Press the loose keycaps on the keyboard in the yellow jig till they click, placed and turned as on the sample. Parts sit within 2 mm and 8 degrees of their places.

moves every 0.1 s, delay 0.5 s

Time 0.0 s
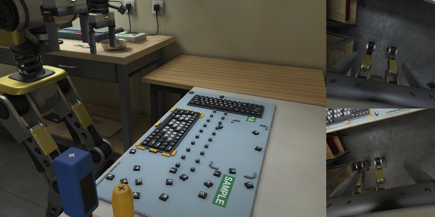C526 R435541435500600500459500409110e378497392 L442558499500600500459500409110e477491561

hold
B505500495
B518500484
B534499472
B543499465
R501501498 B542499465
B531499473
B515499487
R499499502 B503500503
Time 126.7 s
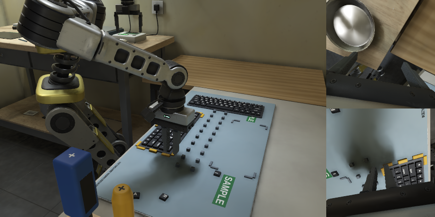C526 R501606393500600500415500552018e440517381 L455558601500600500598500479110e393518634

R497504480
hold
R500500500500500500500
hold
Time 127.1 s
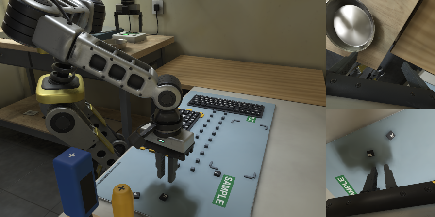C526 R498607371500600500417500555018e435517381 L455558601500600500598500479110e393518634

hold
R500506500
R500510500
R501510500
R500508500
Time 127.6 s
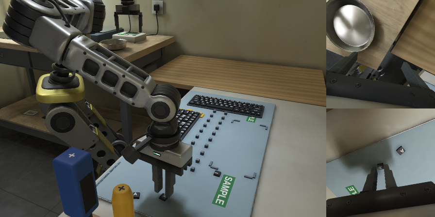C526 R497608365500600500417500556018e436518381 L455558601500600500598500479110e393518634

hold
hold
R500501500500500500497
hold
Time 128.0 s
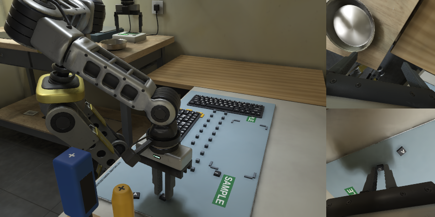C526 R497611365500600500417500556018e437518381 L455558601500600500598500479110e393518634

hold
hold
hold
hold
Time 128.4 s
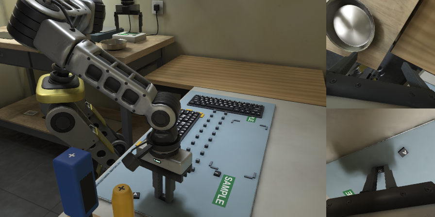C526 R497612365500600500417500556018e438518381 L455558601500600500598500479110e393518634

R500492500
R501484503
R503486517500499500500
R506493533500498500500e499500500
R510497549500498500500e503500500
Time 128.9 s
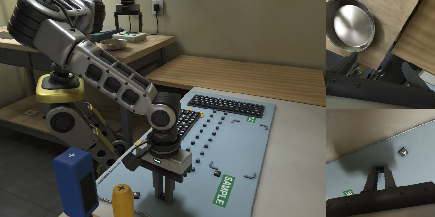C526 R497612365500600500417500556016e438518381 L455558601500600500598500479110e393518634

R512499559500498500500e510500499
R513500564500497501500e519503499
R514500565500497500500e524504499
R512501565500497500500e528509500
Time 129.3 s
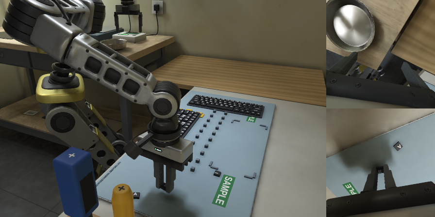C526 R499607375500600500416500554016e436517381 L455558601500600500598500479110e393518634

R513499564501497500500
R513500564501497500500
R512500564500497500500
R513500564500497500500
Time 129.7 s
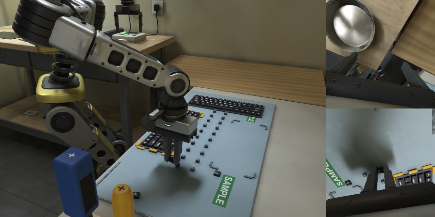C526 R504607400500600499414500551016e443518381 L455558601500600500598500479110e393518634

R513501562
R510503552501498500500
R507505539
R504504521
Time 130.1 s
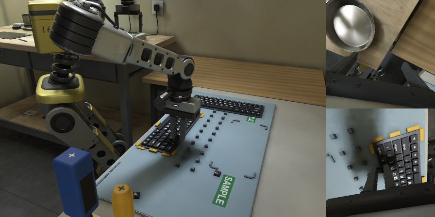C526 R510607428500600499412500547016e461523383 L455558601500600500598500479110e393518634

hold
R500500500
hold
R500500500500499500500
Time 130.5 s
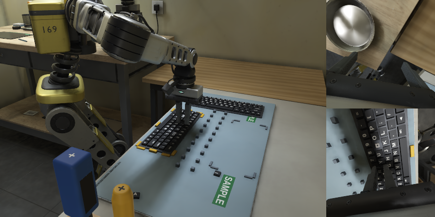C526 R514608452500600500410500544016e481528392 L455558601500600500598500479110e393518634

R500502499
R500504499500499500505
hold
hold
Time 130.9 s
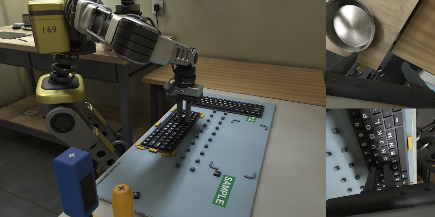C526 R515608452500600500410500544016e482529392 L455558601500600500598500479110e393518634

hold
hold
R500498500
R500497500500500500479
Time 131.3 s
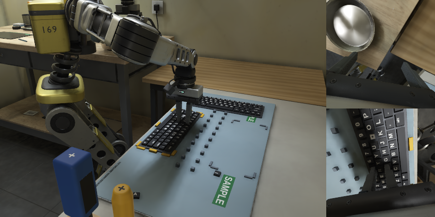C526 R515609452500600500410500543021e482529393 L455558601500600500598500479110e393518634

hold
R501499500
hold
R500501500
R499505500
R500509500
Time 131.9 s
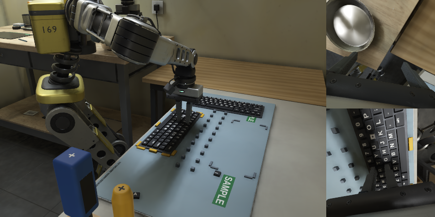C526 R515609452500600500410500543004e482529392 L455558601500600500598500479110e393518634

R500507500
hold
hold
R500499500
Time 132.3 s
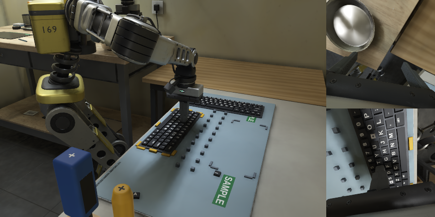C526 R515609452500600500410500543000e482529393 L455558601500600500598500479110e393518634

R501492498500502500518
R505490485500510500500
R508493470500521500500
R512498454500531500500
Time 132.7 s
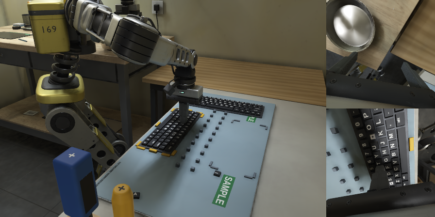C526 R515609452500600500410500543000e482529393 L455558601500600500598500479110e393518634

R516499444500537500500
R517499441500540500500
R516500440500541500500
R517501440500541500500
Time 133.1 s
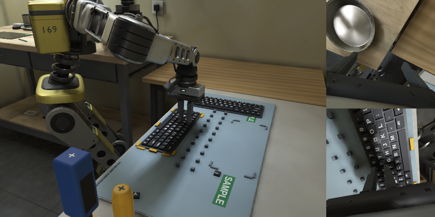C526 R516607445500600500418500557018e478527390 L455558601500600500598500479110e393518634

R517500441500541500500
R517500441499540500500
R516501442499539500500
R513503452499533500500
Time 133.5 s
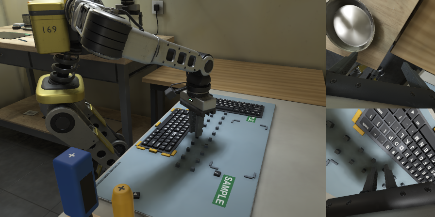C526 R523606420500600500464500593018e467524385 L455558601500600500598500479110e393518634

R510505465499524499500
R506504481499513499500
hold
R500500500500500500500
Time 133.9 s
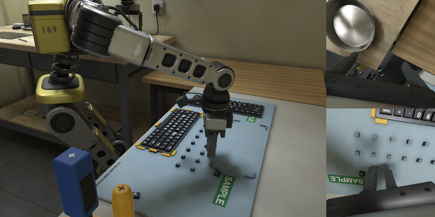C526 R531607391499600501530500595018e465523384 L455558601500600500598500479110e393518634

hold
hold
R500505500
R500510501
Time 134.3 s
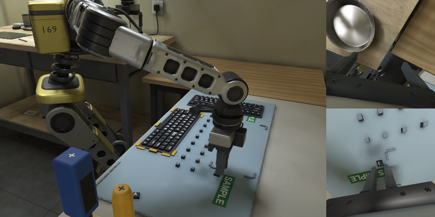C526 R533608384500600500546500589018e467524385 L455558601500600500598500479110e393518634

R500510501
R500508500
hold
hold
R500500500500500500497
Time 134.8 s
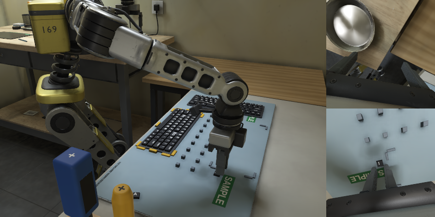C526 R533609385500600500546500589018e468524385 L455558601500600500598500479110e393518634

hold
hold
hold
hold
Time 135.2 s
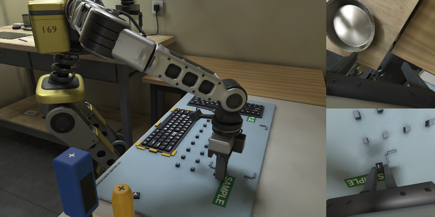C526 R533612385500600500546500589018e469525385 L455558601500600500598500479110e393518634

hold
R500492500
R499484501500497500500
R496486507500487500500
R492492515500474500500
R487497522500462500500
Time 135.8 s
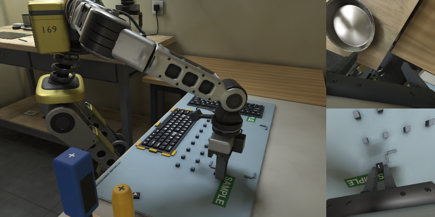C526 R533612385500600500546500589016e469525385 L455558601500600500598500479110e393518634

R484500526500453500500
R484500528500450500500
R484500529500449500500
R483500529500449501500
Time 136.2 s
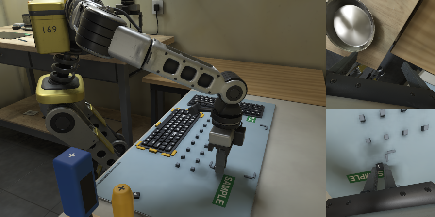C526 R532607387500600500533500594016e465523384 L455558601500600500598500479110e393518634

R483500529500449501500
R484500528501449500500e495500498
R484500528501449500500e496502499
R484500529500449500500
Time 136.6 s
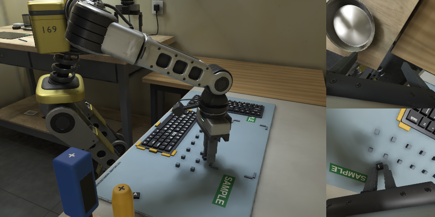C526 R524607400500600500455501589016e461521383 L455558601500600500598500479110e393518634

R483501529500449501500
R484500528500449501500
R484500528500449500500
R484500529501449500500
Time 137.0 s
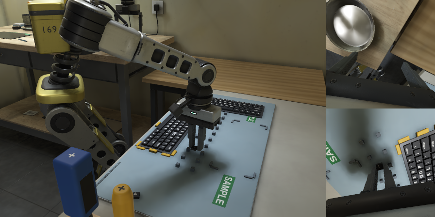C526 R517607413500600500405500532016e459520383 L455558601500600500598500479110e393518634

R484501528500451501500
R487503523500459500500
R490505517501470500500
R494504509500484501500
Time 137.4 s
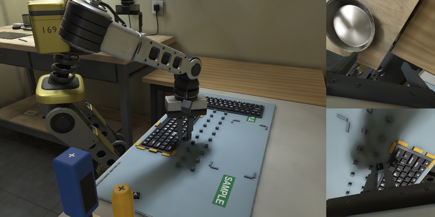C526 R511607423500600499406500465016e460520383 L455558601500600500598500479110e393518634

R498502503500495501500
hold
hold
hold
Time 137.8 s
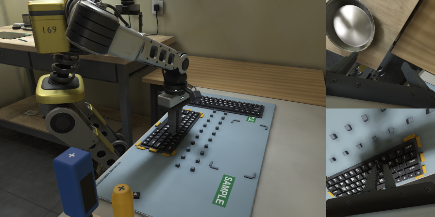C526 R504608435500600500452500412016e464522384 L455558601500600500598500479110e393518634

hold
R501502500
R501503500500500499505
R501503500
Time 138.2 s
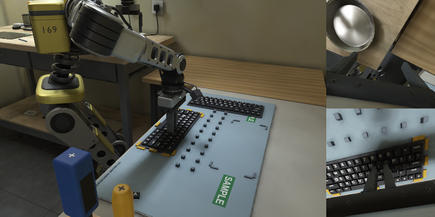C526 R504608436499600500456500410016e465522384 L455558601500600500598500479110e393518634

R501501500
R505498498
R508496497500500500479
hold
hold
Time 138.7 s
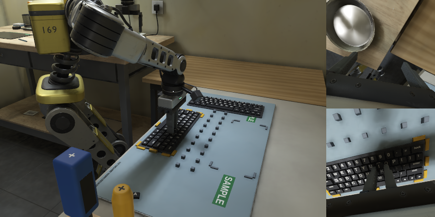C526 R504609436500600500456500410021e465523384 L455558601500600500598500479110e393518634

R500500500
R500501500
R500505500
R500510500
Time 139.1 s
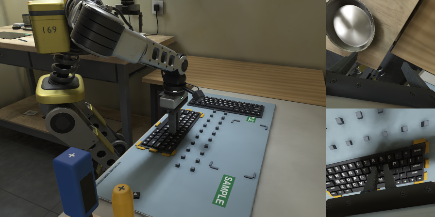C526 R506608435500600500456500410000e465523384 L455558601500600500598500479110e393518634

R500507500
R500506500
hold
hold
R500498500
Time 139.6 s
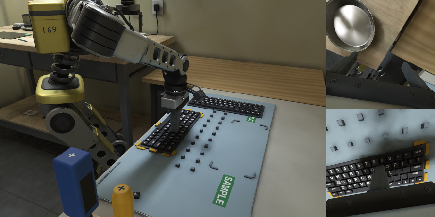C526 R506609435500600500456500410000e466523384 L455558601500600500598500479110e393518634

R499492497500502501518
R495490485500508500500
R489493469500515500500e468486491
R482497454500522500500
R479499445500527500500
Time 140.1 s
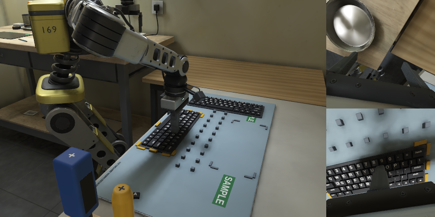C526 R506609435500600500456500410000e466523384 L455558601500600500598500479110e393518634

R477500440500529500500
R478500439500529500500
R478500440500529500500e464487504
R478500440500530500500e468493504
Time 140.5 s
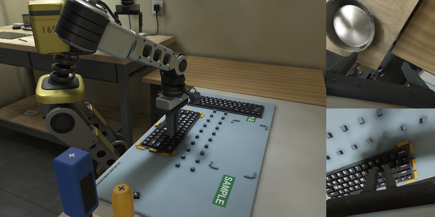C526 R502606423500600500438500422018e453517382 L455558601500600500598500479110e393518634

R478500440500530500500e475496504
R478501441499528500500
R482503451499523500500
R486505464500517500500
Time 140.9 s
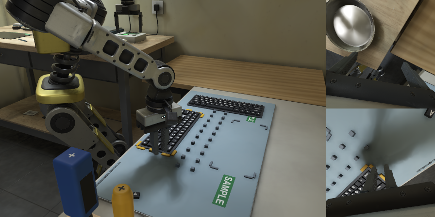C526 R491606393500600500408500461018e435509383 L455558601500600500598500479110e393518634

R493504481500510500500
hold
R500500500
hold
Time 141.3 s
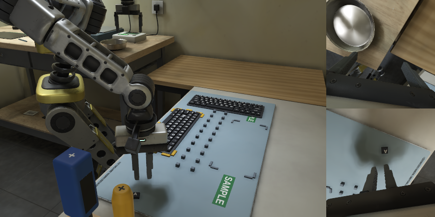C526 R482607372500600500400500496018e427507384 L455558601500600500598500479110e393518634

R500501500
R501506500
R501510500
R501510500
